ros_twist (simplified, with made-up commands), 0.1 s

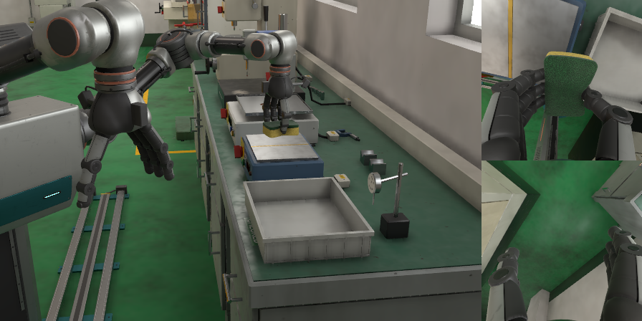R 659 -123 363, 0 0 -100, 0 100 0, 126, tips 0 -75 145, 23 74 147, 0 74 147, -23 74 147. L 396 675 217, 1 0 -100, 84 -55 1, 45, tips 0 34 145, 23 -28 147, 0 -28 147, -23 -28 147. Base. Camera 1303 -636 696, -59 73 -35, 78 63 0

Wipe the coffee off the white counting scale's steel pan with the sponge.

right_twist: {linear: {x: 0.000, y: 0.000, z: 0.000}, angular: {x: 0.00, y: 0.00, z: 0.00}}
right_gripper: {position: 0.126}
right_thumb: {thumb_x: 0.000, thumb_y: 0.000, thumb_z: 0.000}
right_index: {index_x: 0.000, index_y: 0.000, index_z: 0.000}
right_middle: {middle_x: 0.000, middle_y: 0.000, middle_z: 0.000}
right_ring: {ring_x: 0.000, ring_y: 0.000, ring_z: 0.000}
left_twist: {linear: {x: -0.162, y: 0.135, z: 0.008}, angular: {x: 0.02, y: -0.03, z: 0.05}}
left_gripper: {position: 0.030}
left_thumb: {thumb_x: 0.000, thumb_y: 0.000, thumb_z: 0.000}
left_index: {index_x: 0.000, index_y: 0.000, index_z: 0.000}
left_middle: {middle_x: 0.000, middle_y: 0.000, middle_z: 0.000}
left_ring: {ring_x: 0.000, ring_y: 0.000, ring_z: 0.000}
cmd_vel: {linear: {x: 0.000, y: 0.000}, angular: {z: 0.00}}
